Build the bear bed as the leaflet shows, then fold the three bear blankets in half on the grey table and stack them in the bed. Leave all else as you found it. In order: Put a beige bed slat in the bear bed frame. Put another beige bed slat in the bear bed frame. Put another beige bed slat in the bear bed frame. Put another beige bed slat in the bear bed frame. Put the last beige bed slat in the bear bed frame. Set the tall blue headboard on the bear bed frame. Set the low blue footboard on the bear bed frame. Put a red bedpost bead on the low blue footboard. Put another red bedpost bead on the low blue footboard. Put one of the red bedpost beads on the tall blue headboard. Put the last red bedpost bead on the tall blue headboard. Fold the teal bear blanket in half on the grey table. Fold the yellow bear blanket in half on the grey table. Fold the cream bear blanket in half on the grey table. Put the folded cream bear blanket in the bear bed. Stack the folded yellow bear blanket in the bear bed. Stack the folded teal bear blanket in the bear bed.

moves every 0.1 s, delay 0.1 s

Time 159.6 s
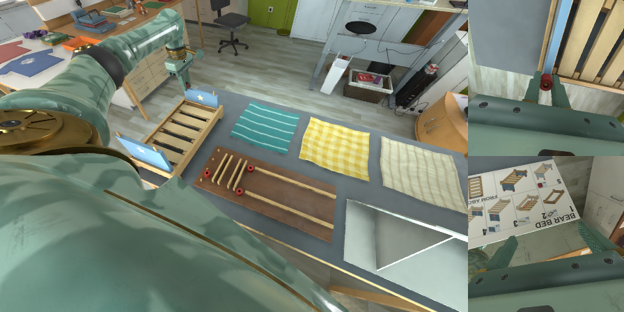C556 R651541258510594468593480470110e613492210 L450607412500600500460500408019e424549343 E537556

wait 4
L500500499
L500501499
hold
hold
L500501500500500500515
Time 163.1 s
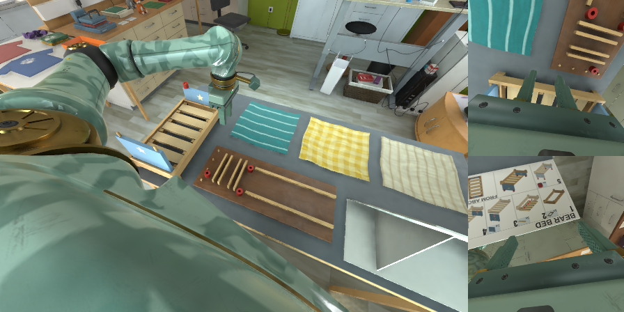C556 R651541258510594468593480470110e613492210 L495601355500600500460500408034e422549343 E537556

L524511465
L524511465
L524512465
L524513465500500501500
L521520469
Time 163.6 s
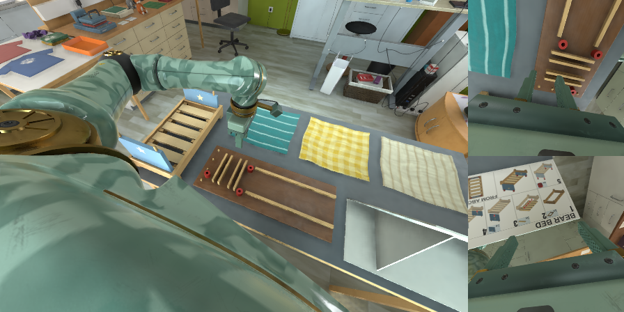C556 R651541258510594468593480470110e613492210 L508607336500600500460500408034e435554346 E537556

L517527475
L509532486
L502531495
L499524499
L499514500
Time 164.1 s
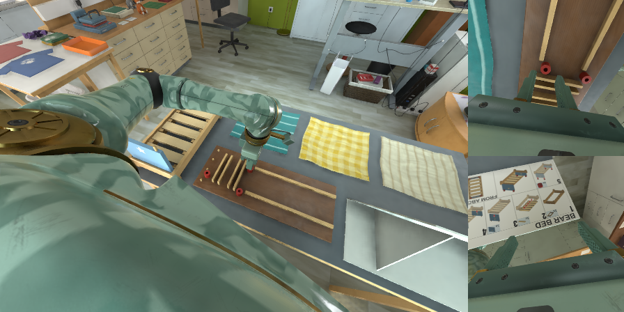C556 R651541258510594468593480470110e613492210 L515621325499600500460499408034e445563344 E537556

L499506500
hold
hold
hold
L500502500
L501506500500501500500
